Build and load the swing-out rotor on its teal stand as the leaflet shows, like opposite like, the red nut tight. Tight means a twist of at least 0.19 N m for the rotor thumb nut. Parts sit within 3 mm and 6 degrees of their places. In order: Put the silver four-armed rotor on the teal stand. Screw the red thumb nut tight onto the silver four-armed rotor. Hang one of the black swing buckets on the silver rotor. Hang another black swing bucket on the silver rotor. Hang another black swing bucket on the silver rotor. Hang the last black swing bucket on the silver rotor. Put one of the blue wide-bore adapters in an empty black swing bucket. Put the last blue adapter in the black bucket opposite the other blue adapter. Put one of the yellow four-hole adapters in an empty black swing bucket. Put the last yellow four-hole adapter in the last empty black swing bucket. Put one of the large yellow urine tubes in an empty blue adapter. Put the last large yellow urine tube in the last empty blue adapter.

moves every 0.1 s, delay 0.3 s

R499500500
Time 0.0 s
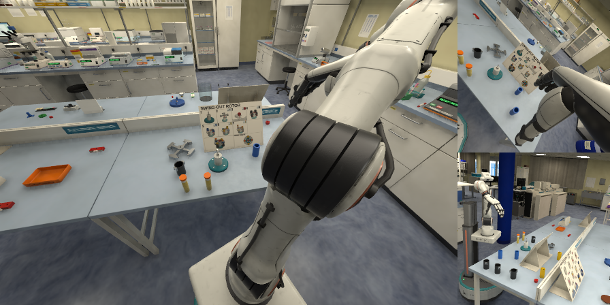C543 R579565375500600500450500587136t521485675i530648677m506649678r482650673l460647646e530531280

hold
Ri501500500m501500500r500485502l500497502
R500499499i503500500m502500500r501441491l502469509
Ri503500500m503500500r502417458l509424494
Rr503430425l510414454
Rr502469435l506446436
Rl501487452
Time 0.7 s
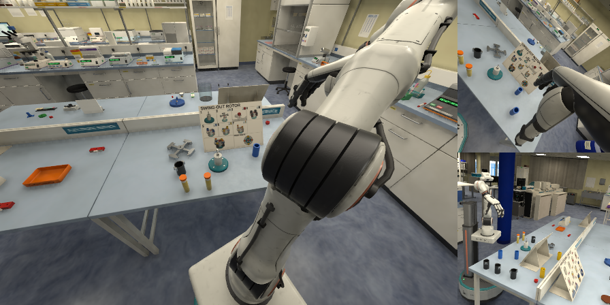C543 R579565375500600500450500587136t521485675i532648677m507649678r483607670l462626654e530531280

Ri501500500r501500491l499502479
Rr501500497l501500495
R499497500l501500497
R499490500l501500497e500491500
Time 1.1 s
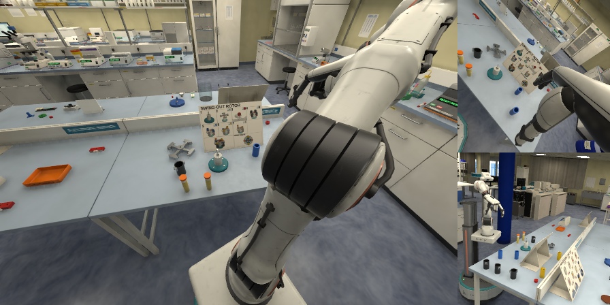C543 R579565375500600500450500587136t521484675i533648677m509649678r485557596l469555591e530531280

R499481500e500482500
R499476499e500478500
R499477499e500479500
R500480500e500479500
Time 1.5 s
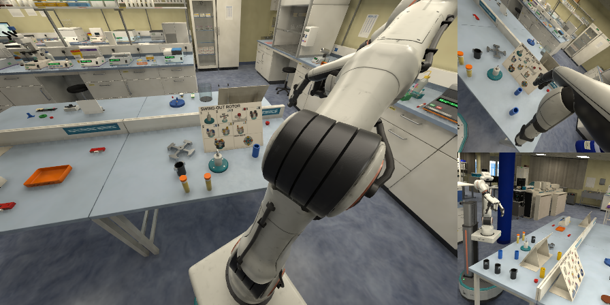C543 R579565375500600500450500587136t521484675i534648677m509649678r486557594l469555586e530532280

R500488500e499483499
hold
R499499499
hold
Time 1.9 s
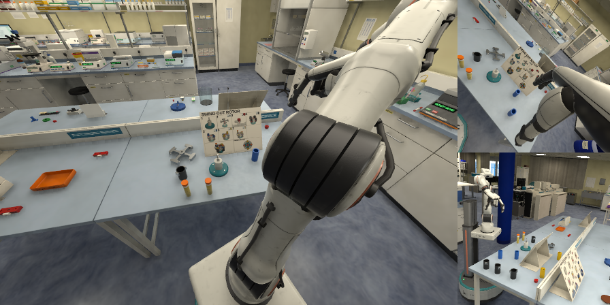C543 R579565375500600500450500587136t521484675i534648677m509649678r486557594l469555585e530532280

hold
hold
R488502499t500505501i500492501m500495500
R476505498t500510501i500487501m500489500
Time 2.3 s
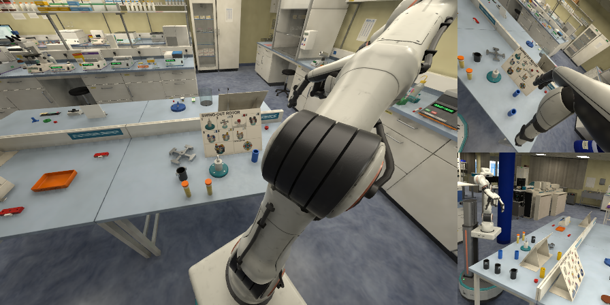C543 R579565375500600500450500587136t521484675i534648677m509649678r486557594l469555585e530531280

R464508496t500511501i500487500m500488500
R457512495t500513500i500489500m500488500
R453515494t500512500i500488500m500488500
R449517494t500512500i500487500m500488500
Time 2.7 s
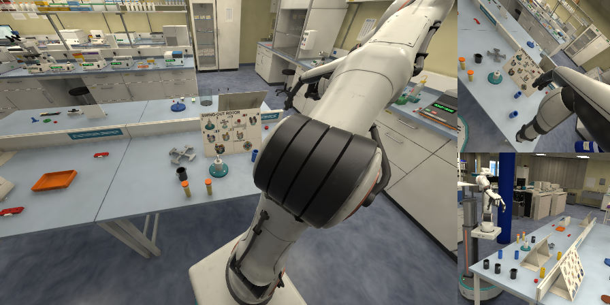C543 R572567374500600500450500587126t521492676i534637678m509641678r486557594l469555585e526531277

R448517494t500513500i500488500m500488500
R449517494t500512500i500488500m500488500
R449517494501499501500t500511500i500495500m500488500
R449517494t500503500i500495500m500495500
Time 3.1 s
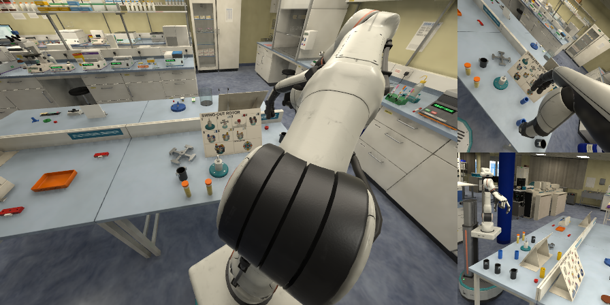C543 R552574372501600499450501587095t522507677i534621678m509626678r486557594l469555585e517531265

R451517494500499501500t500503500i500498500m500496500
R465512496t500498500i500499500m501500500
R486505499t500507500i500497500m500495500r500500499l501501499
R498500500t500502500i500499500m500499500r499500500l501501500
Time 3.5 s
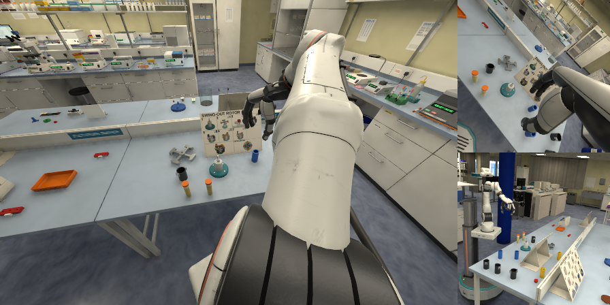C543 R530582370501600500450501586074t522518677i534613678m509614678r486557594l469555585e514534251

Rt500506500i500497500m500497500r500500499l500500499
Rt500499500i500501500m500501500r500500501l500500501
R499500501
R491503506l501500500
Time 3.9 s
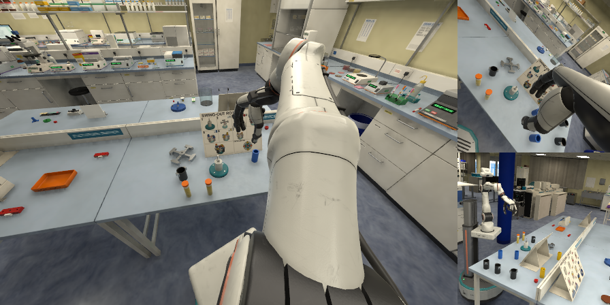C543 R523584369501600500449501586068t522522677i534610678m509611678r486557593l470556584e515535246

R481506511
R471508516
R464510518
R457512519
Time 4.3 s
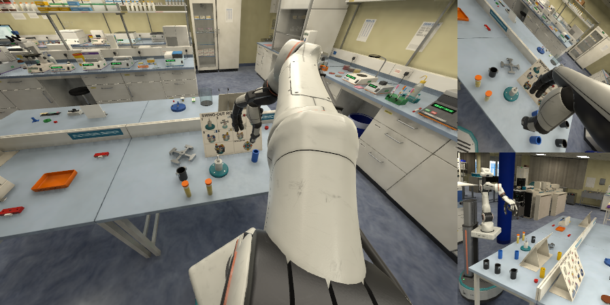C543 R521585371500600500449501586069t522521677i534611678m509611678r486557594l470555585e516535247

R453512518
R450512516502499501500
R450512513
R448512509
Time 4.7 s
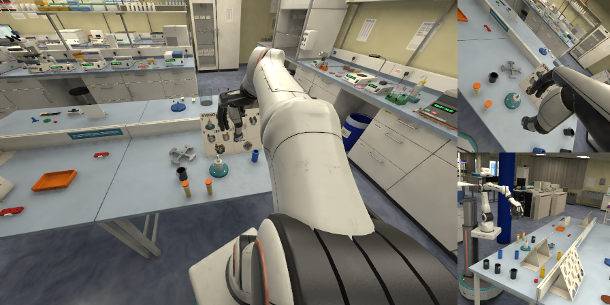C543 R504590379501600498449502586069t522521677i534611678m509612678r486557594l470555585e522534250

R448511506
R448511503
R448510500
R448510496501499502500
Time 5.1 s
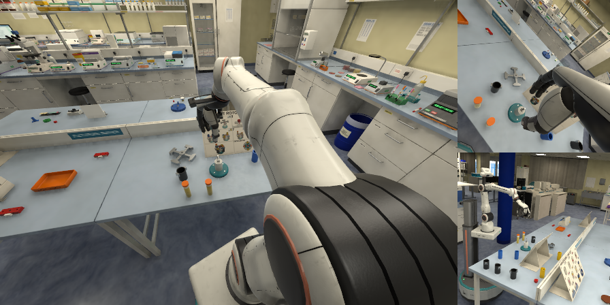C543 R482595384501600499449502586069t522521677i534611678m509612678r486557594l470555585e526532258

R448510494
R448509491
R448508489501499501500
R449509486
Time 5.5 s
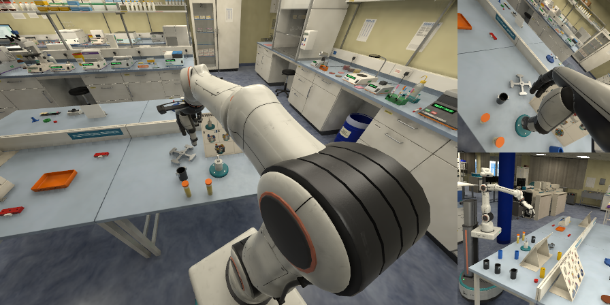C543 R460600384501600499448501585069t522521677i534611678m509612678r486557594l470555585e527531266

R450509485
R450508484
R451507483500499502500
R451507483
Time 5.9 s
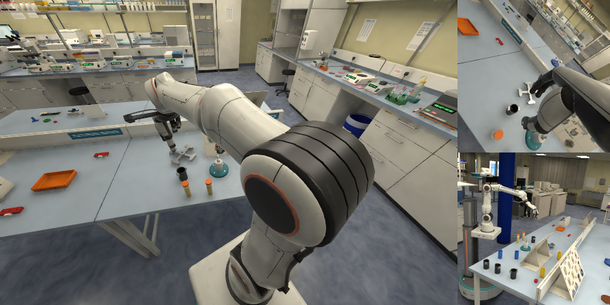C543 R437605379502600500448501585069t522521677i534611678m509612678r486557594l470555585e523531273

R451508483
R451508483
R452508484500499501500
R451508483
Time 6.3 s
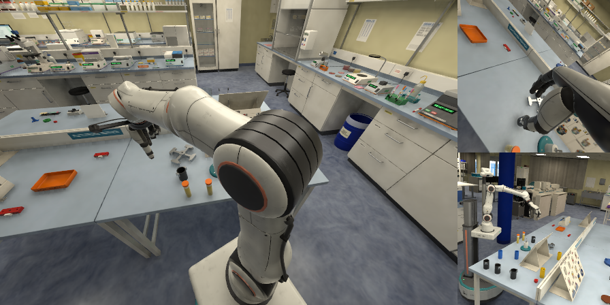C543 R415608372501600500447500585069t522521677i534611678m509612678r486557594l470555585e516531280

R451508483
R452508483
R452511484
R454514485501499502500
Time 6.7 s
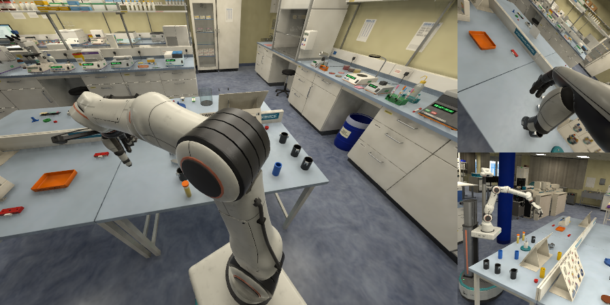C543 R393612365501600500446501584069t522521677i534611678m509612678r486557594l470555585e503534286

R455518485
R458523485500499501500
R461529486
R467535489
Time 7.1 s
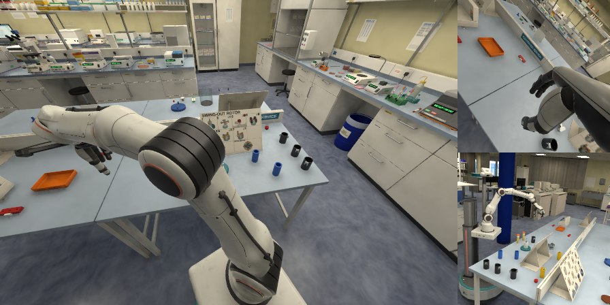C543 R371618359501600500446500584069t522521677i534611678m509612678r486557594l470555585e488540290

R474541491
R484543495
R492541497
R499534499
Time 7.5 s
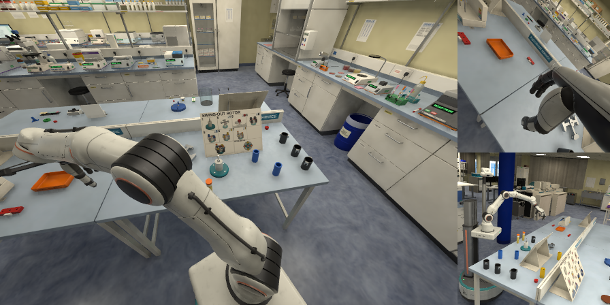C543 R355632353501600500445501584069t522521677i534611678m509612678r486557594l470555585e473549292

R502527500
R502514501
hold
R502498500
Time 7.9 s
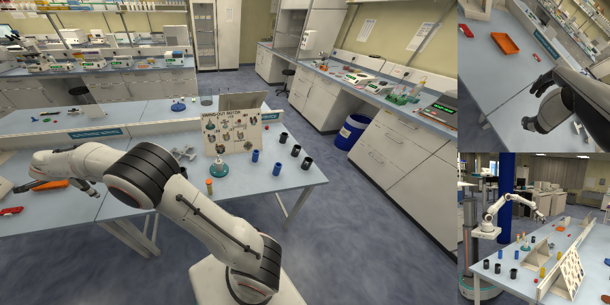C543 R351649352501600500445500584069t522521677i534611678m509612678r486557594l470555585e467555293

R502498500500499501500
hold
hold
hold
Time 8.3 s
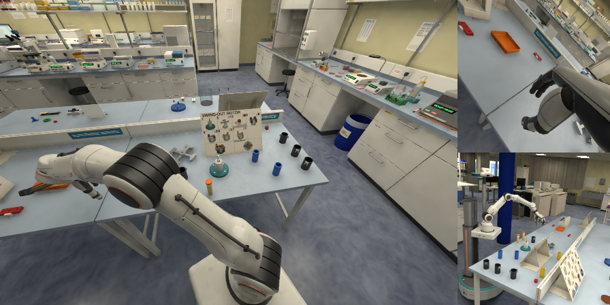C543 R351652352500600500445500584069t522521677i534611678m509612678r486557594l470555585e466555294

hold
R502498500
R503498500
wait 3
B501498499
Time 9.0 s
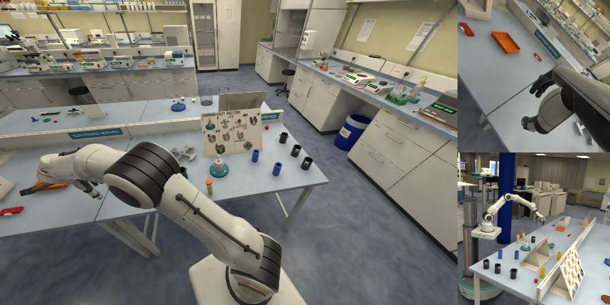C543 R351651352500600500445500583069t522521677i534611678m509612678r486557594l470555585e466555294

B504491497
B509480493
B514470489
B518461486
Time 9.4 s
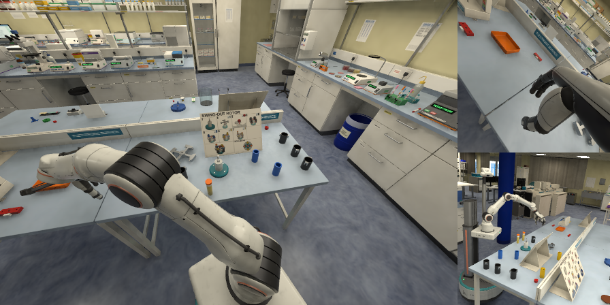C543 R351651352500600500445500583069t522521677i534611678m509612678r486557594l470555585e466555294

B521453484
B523448482
B525444480
B526441478
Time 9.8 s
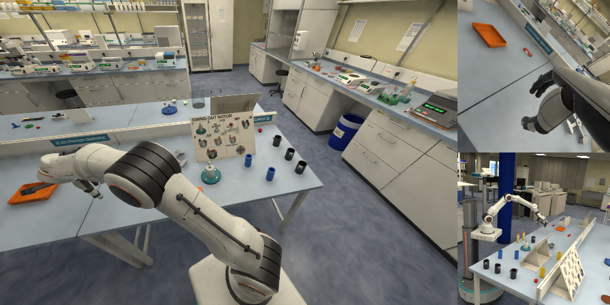C543 R352651353500600500445499583069t522521677i534611678m509612678r486557594l470555585e465555291

B526440478
B526442479
B524446481
B522451482
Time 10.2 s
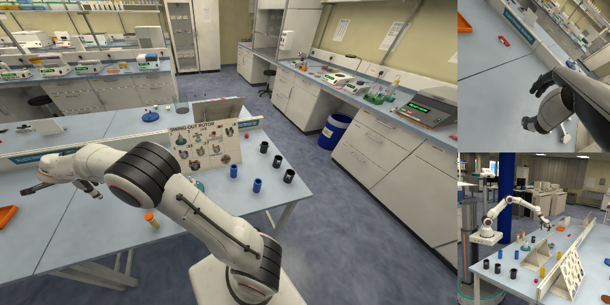C543 R351651352500600500445500583069t522521677i534611678m509612678r486557594l470555585e464555290

B519457484
B516465487
B512475491
B507485495
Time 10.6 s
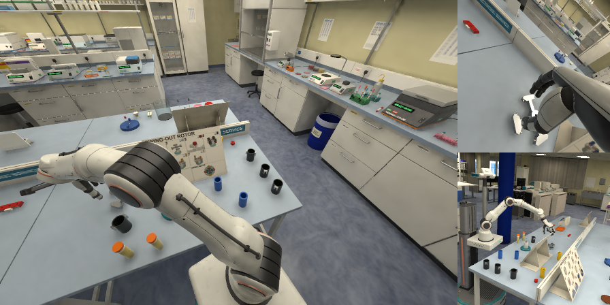C543 R351651352499600500445500583069t522521677i534611678m509612678r486557594l470555585e465555291

hold
hold
hold
hold
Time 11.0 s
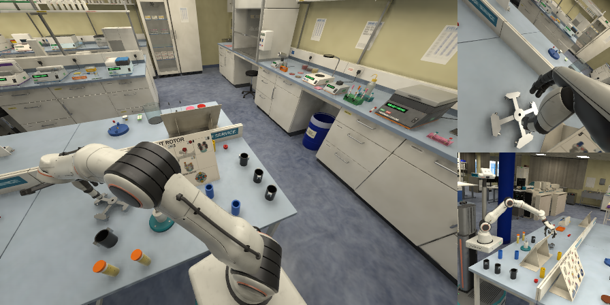C543 R351651352499600500445500583069t522521677i534611678m509612678r486557594l470555585e466555293

hold
hold
hold
R502506500
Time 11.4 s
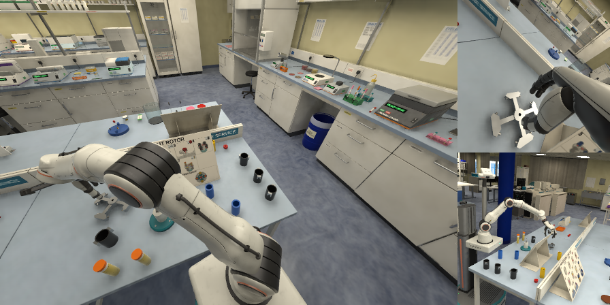C543 R351651352500600500445500583069t522521677i534611678m509612678r486557594l470555585e466555294

R503513500
R504520501
R505522501500501500500
R505527501
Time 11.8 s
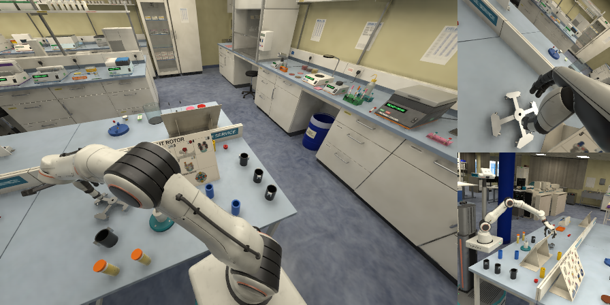C543 R351653352500600500445500583069t522521677i534611678m509612678r486557594l470555585e466555294

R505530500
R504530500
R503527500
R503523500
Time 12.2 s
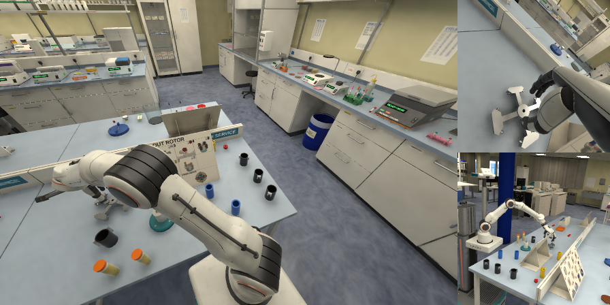C543 R353665353500600500445500584069t522521677i534611678m509612678r486557594l470555585e464557295

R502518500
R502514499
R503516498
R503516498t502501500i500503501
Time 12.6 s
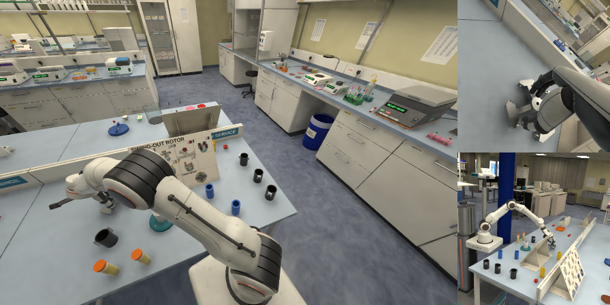C543 R353676353499600500445499584070t522521677i534610678m509613678r486557594l470555585e461561296

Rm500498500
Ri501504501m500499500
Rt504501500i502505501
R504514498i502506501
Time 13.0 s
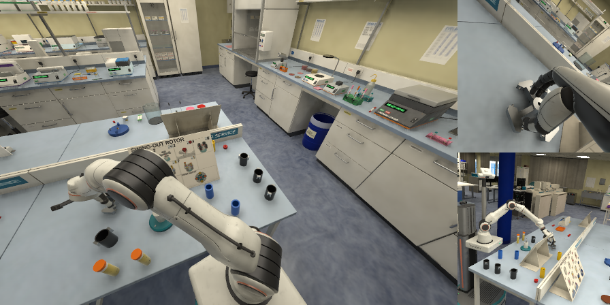C543 R352676354497600502445497583069t519520676i533609677m509612678r486557594l470555585e460562297

R504507498t505501501
R504498498i502507502
R503488498t505499501
R502480498t502499500m500497499
R502479499t500499500i499499500
